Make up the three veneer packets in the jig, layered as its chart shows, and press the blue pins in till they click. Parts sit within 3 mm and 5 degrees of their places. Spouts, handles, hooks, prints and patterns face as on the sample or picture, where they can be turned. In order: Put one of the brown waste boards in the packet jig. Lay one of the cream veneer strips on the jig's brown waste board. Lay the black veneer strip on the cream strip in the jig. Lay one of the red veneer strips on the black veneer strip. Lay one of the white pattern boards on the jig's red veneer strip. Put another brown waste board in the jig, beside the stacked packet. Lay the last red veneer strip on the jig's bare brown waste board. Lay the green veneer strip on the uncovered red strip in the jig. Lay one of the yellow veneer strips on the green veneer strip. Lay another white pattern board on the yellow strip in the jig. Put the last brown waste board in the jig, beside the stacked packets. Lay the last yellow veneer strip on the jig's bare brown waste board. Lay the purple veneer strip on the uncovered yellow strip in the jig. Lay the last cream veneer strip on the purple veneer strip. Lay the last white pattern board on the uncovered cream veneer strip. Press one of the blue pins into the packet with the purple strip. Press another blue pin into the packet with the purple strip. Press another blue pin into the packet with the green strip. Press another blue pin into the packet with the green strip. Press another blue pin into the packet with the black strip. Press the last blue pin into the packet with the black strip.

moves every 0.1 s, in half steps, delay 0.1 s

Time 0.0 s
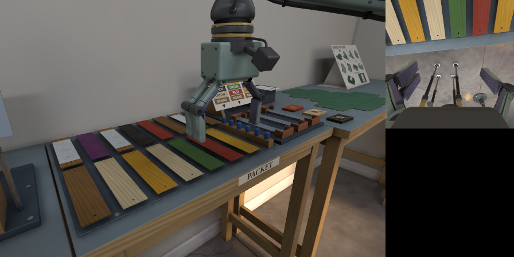C521 R516536340500600500586500551120e601496316

hold
B501499500
B503495501
B505489502
B508484503
B511479504
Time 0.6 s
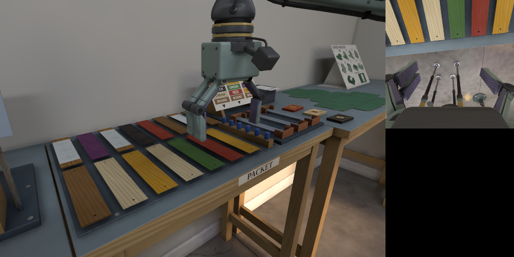C521 R516536341500600500586500551120e602496318

B514474505
B515470506
B517466507
B519463508
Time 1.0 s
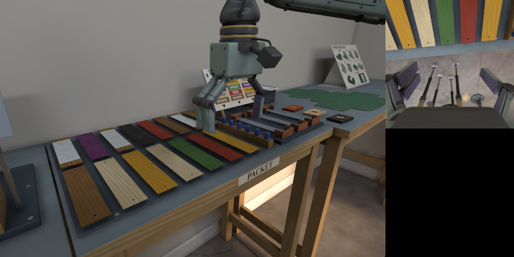C521 R521536350500600500585500552120e606496329

B521461508
B522459508
B522457508
B523456509
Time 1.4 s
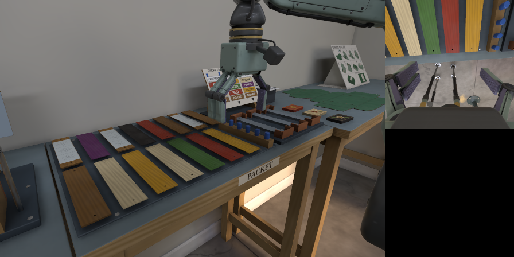C521 R527536365500600500584500554120e613496345

B523456509
B522457508
B522457508
B521460508
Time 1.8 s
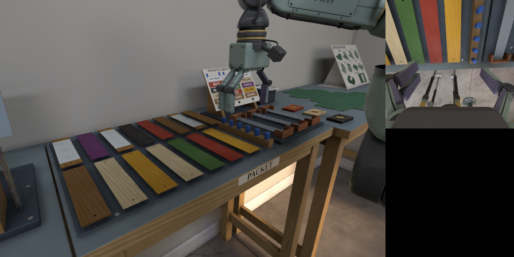C521 R534536382500600500582500557120e621496364

B520462508
B518466507
B516469506
B514473505
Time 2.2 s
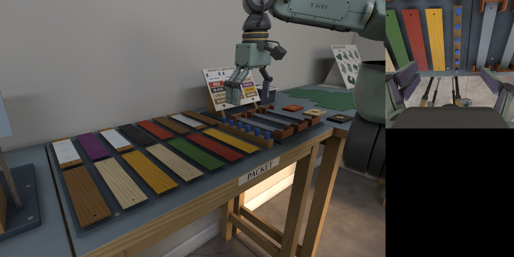C521 R541536398500600500581500559120e628496384

B511478504
B509482504
B507487503
B504493501
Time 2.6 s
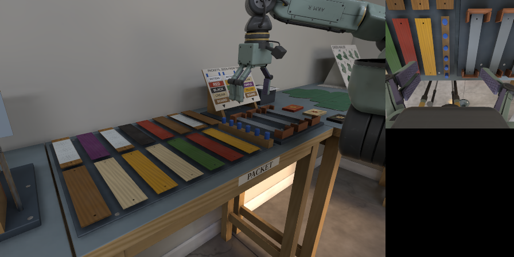C521 R543536405500600500580500559120e630496391

hold
hold
hold
E513502
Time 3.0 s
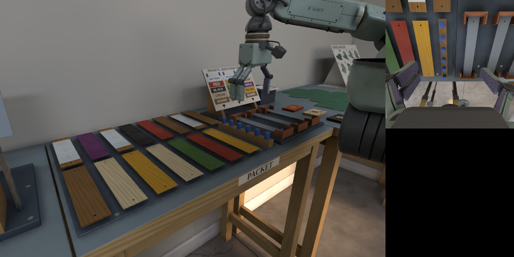C521 R544536407500600500580500560120e631496393

E535505
E554507
E557507
E541505
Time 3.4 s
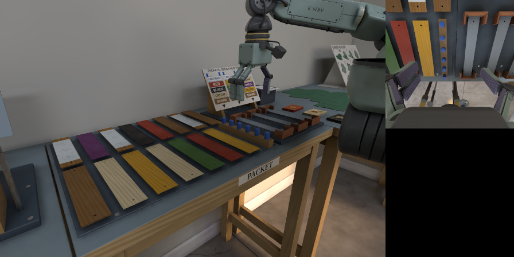C521 R544536407500600500580500560120e631496393

hold
hold
hold
hold
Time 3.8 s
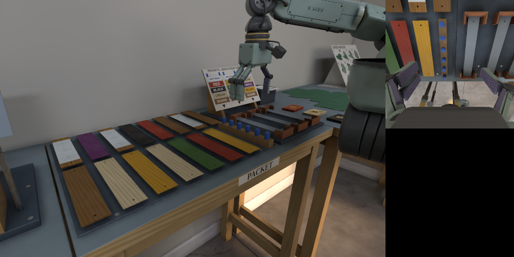C521 R544536407500600500580500560120e631496393

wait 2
R489500491
R474498481
R454496465
R434494451e443484531
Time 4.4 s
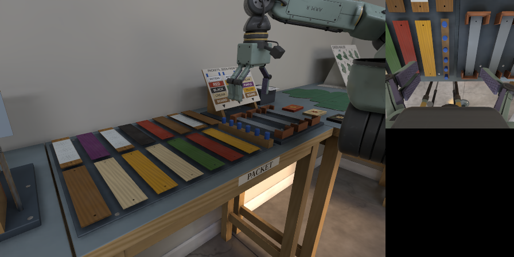C521 R542536405500600500580500560120e629495394

R422494441e426490543
R416494436e412498550
R413492433e402496546
R413492433e395500543
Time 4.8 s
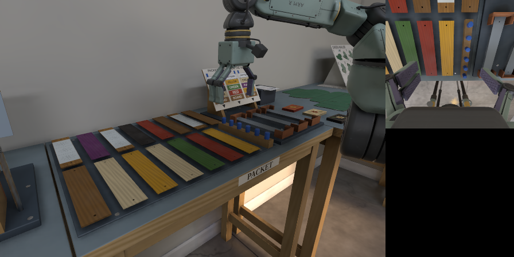C521 R526535394500600500580499560120e614492402

R414492434e392500533
R413492433e385504529
R419494438e391504519
R425494443
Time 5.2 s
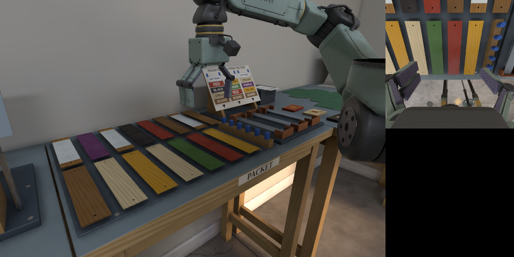C521 R508533380501600500580499560120e591491409

R447496461
R466496475e455504501
R483498489e475512505
hold
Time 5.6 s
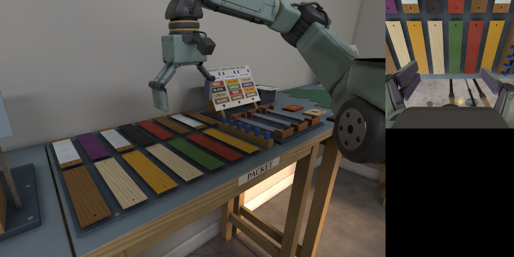C521 R496532370501600500580499560120e575490409

hold
hold
hold
hold
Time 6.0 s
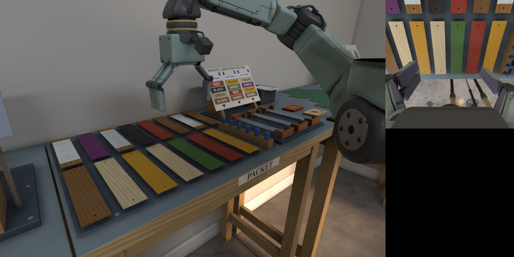C521 R495532370500600500580500560120e574491410

hold
R502500501
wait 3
R492492494500498500460
R481484485500498500460
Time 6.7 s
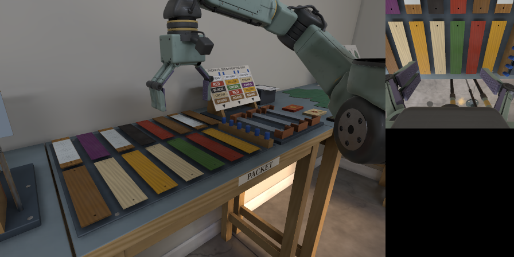C521 R495532370500600500580500560120e574491410

R458484466500500500460e438498493
R435490447500500500460e405506489
R418496433500500500460e393498476
R412498427500500500460e393492463
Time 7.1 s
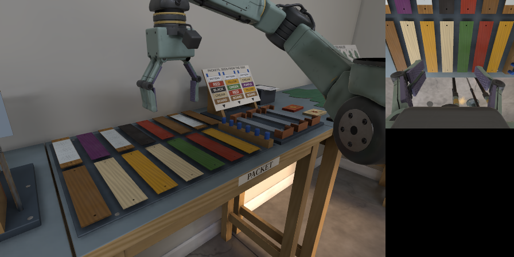C521 R487529364500600500580500560098e562491408

R413500426502500501464e388510462
R412506425e388516457
R411518426499500502500e400512451
R417532431
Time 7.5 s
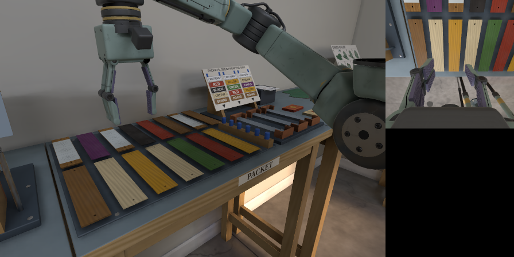C521 R467530346501600501580499560057e534492397

R426554439
R437576448
R454590465
R474592478500498503500
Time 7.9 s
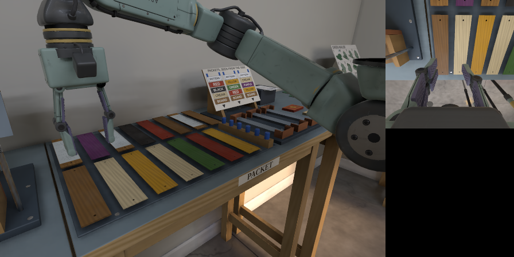C521 R453540335501600500580499560053e522496391

R488572493
R497548497
R499524502
hold
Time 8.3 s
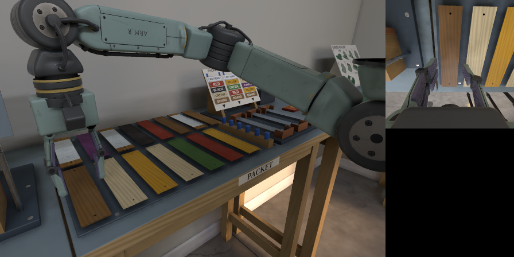C521 R450555332500600500579500561053e518502390

hold
hold
R501518498
R500534497
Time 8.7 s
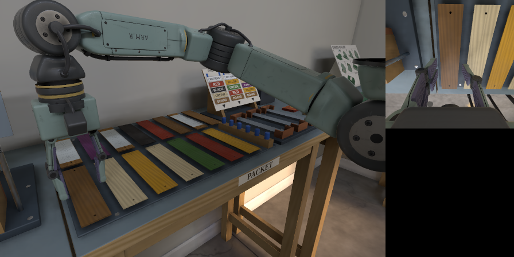C521 R450556332500600500579500561053e518503391

R498534499
R500520500498502499486
R500506500
R499500502500500500500
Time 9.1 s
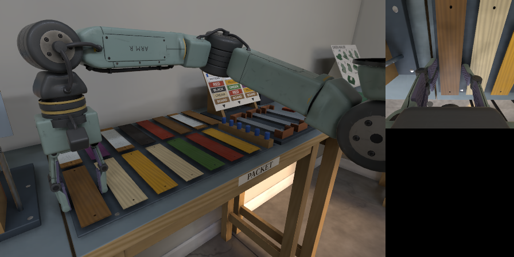C521 R450562332500600500580500560052e517506391

R499500502
hold
hold
hold
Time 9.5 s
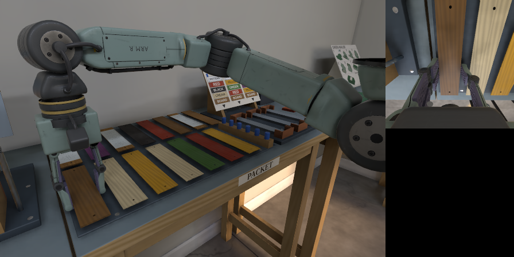C521 R449562332500600500580500561045e517506391

hold
R502486501
R508470506
R526454522
R549450538
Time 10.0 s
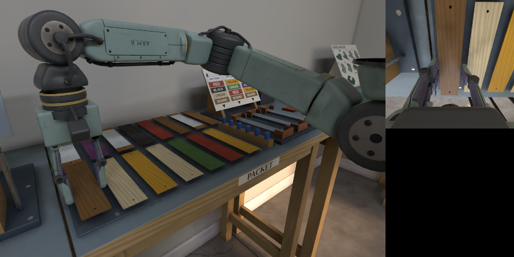C521 R451558333500600500580500561045e518504392

R569456554
R581470562
R586482568
R589490571
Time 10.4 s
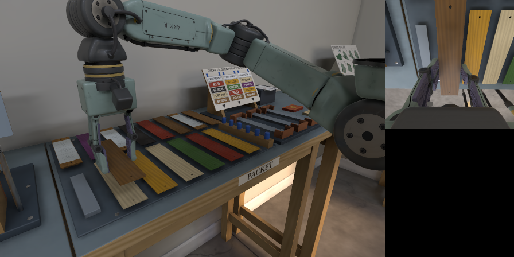C521 R465550345499600500580501561045e532500401

R589496568
R589498568
R587498567
R589500571
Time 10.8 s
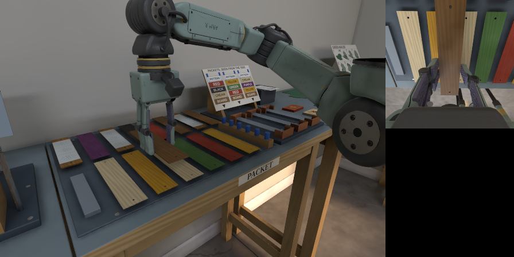C521 R484548359499600500580501561045e553502411

R588502570e611518522
R590500570
R590500569e625508502
R586500568e623498490
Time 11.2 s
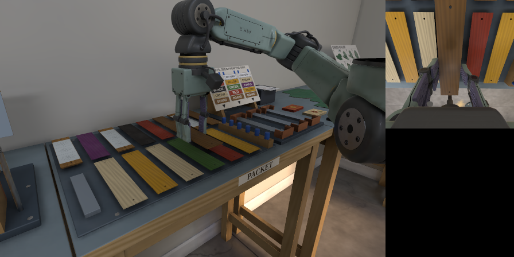C521 R503548373499600500580501561045e577506416

R588500570e625500481
R589500568e624496470
R589502568e616504463
R586500568e609500455
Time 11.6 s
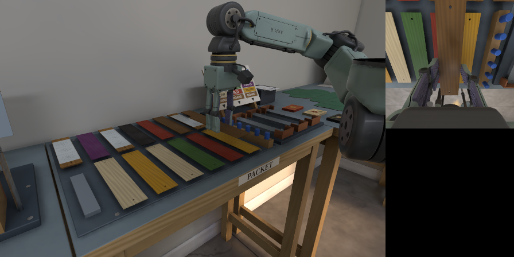C521 R521549388500600500580501561045e604506412

R589500571e605500449
R588500570e597488440
R587500567e587494439
R585502567e572510448
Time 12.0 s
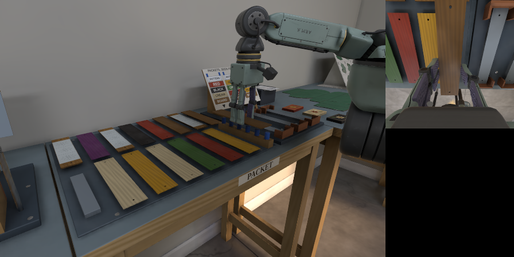C521 R540549402500600499580501561045e626506401

R581508565e563506449
R572516557e552496450
R551522539e534498466
R528524523
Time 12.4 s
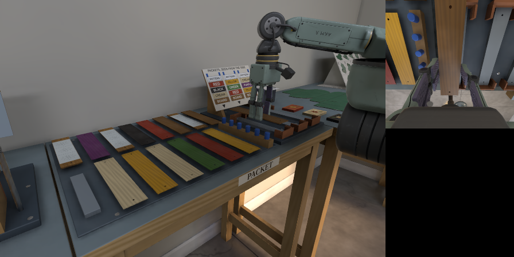C521 R556551415500600499580500561045e640507390

R511516509
hold
hold
hold
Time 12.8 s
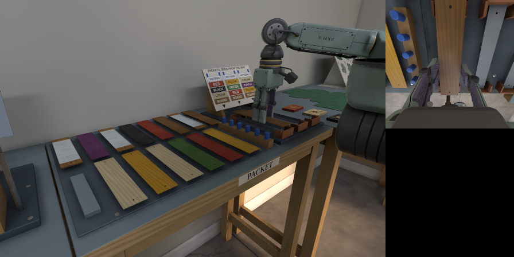C521 R558554417500600500580500561045e642509388

hold
hold
R500512500
R498524499
R498528499
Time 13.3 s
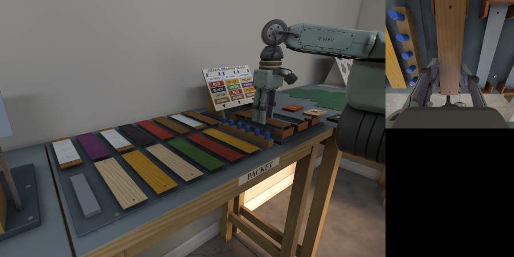C521 R558556417500600500580500561045e643510388

R500524500
R500516500
R500510500500498500510
R500504500500498500508
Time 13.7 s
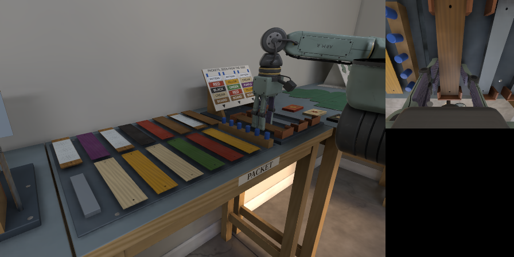C521 R558559417500600500580500561045e643512389

hold
hold
hold
hold
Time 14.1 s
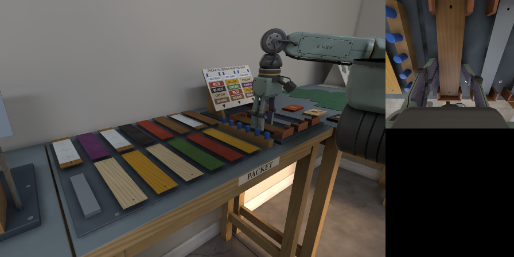C521 R558560417500600500579500561055e643512389

hold
hold
hold
R498486499
R494470495
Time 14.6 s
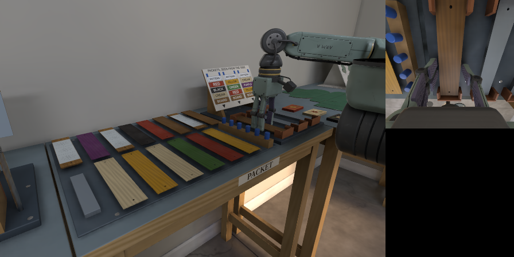C521 R558560417500600500579500561053e643512389

R477454481
R456450466
R434458448e454452524
R420474437e443452531
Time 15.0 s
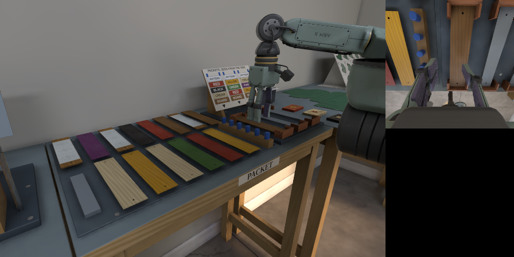C521 R552550412500600500579500561053e640507390

R417488434e435458535
R415496433e428468540
R412500430e415490552
R414500432499502502500e409502554
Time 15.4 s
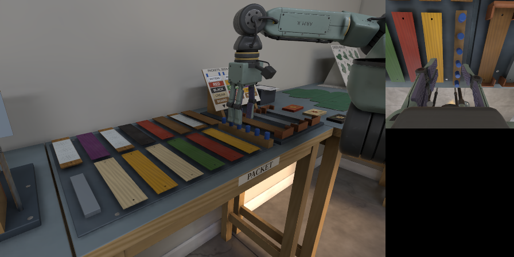C521 R534548397501600500579499561053e626497398

R413500433e396512557
R411500432e391500545
R414504432e387502536
R412506430e381506531
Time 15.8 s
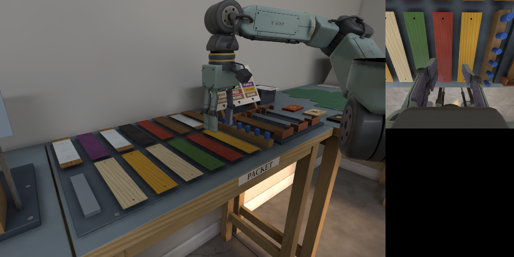C521 R516548383501600500580499560053e604497409

R412508430e380504520
R414512432e376516515
R423520439e388518506
R432526447
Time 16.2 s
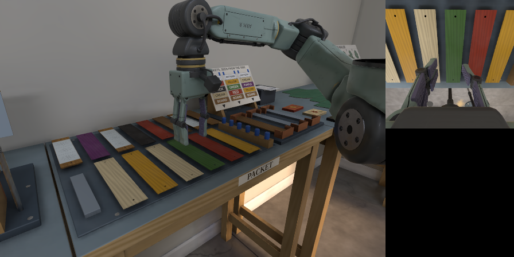C521 R496551367501600500580499560053e573499414

R452528463
R477526481
R491516495
hold
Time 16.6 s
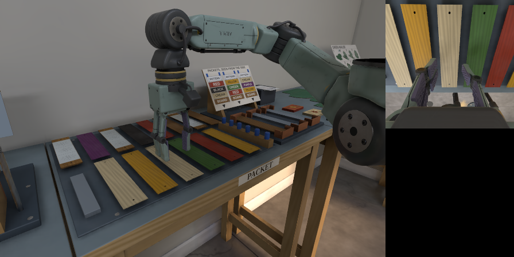C521 R489555362500600500580500560053e564500413

hold
R502500501
R502504501
R501518498
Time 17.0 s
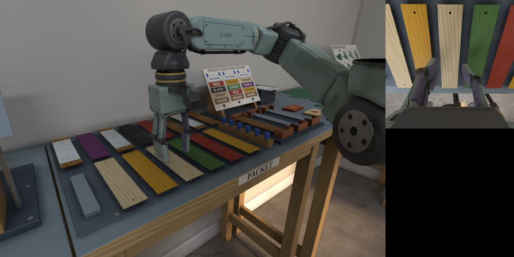C521 R489556362500600500580500560053e564500413

R500532497
R500530497
R500518500500500500486
R500506503
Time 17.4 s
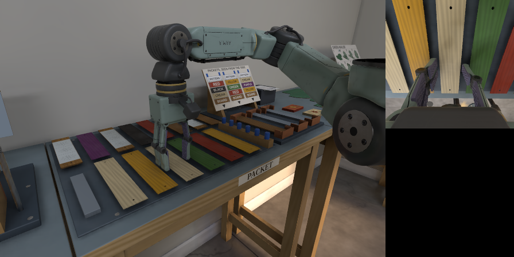C521 R489561362500600500580500561053e563502414

hold
R499500502
hold
hold
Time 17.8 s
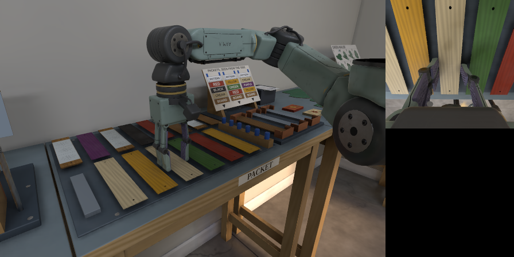C521 R489561362500600500580500561046e563503414

hold
R502486501
R506472505
R523456519
R546452535
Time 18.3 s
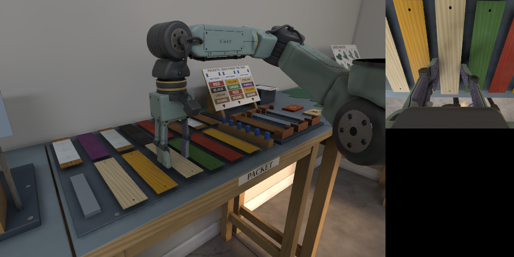C521 R490559362500600500580500561045e564502413

R566456552
R577470561
R583482566
R586488566
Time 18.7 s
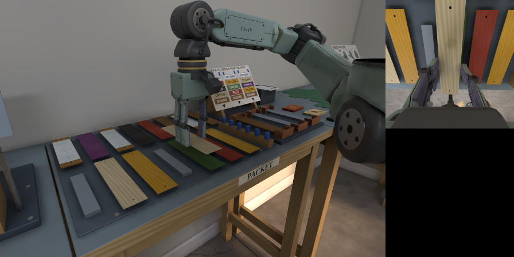C521 R502550372499600500580501561045e581502415

R589494568501500498500
R586498568e610510474
R585500570e613496461
R588500570e612490450
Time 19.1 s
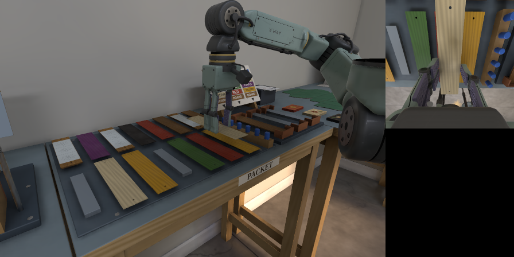C521 R522548388499600500580501561045e611507410

R587500567e603494445
R586502568e591504446
R586504568e584496439
R583506566e571502445
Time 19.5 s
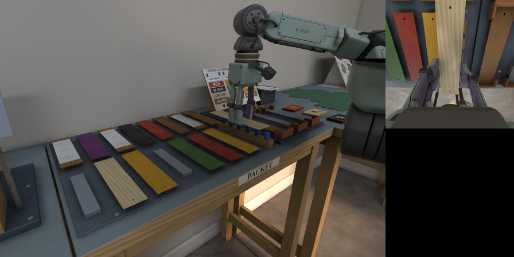C521 R538548401499600500579501561045e627507401

R580510563e561510452
R569516554e549498453
R549520541e533492463
R528518523e518500481
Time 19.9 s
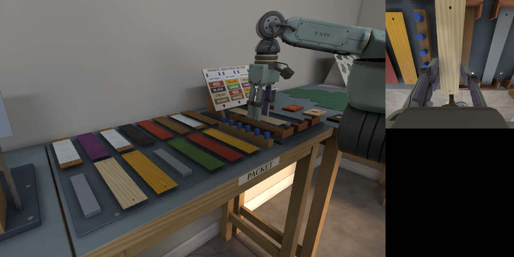C521 R555550414499600499580501561045e640508390

R511514509
R503506503
hold
hold
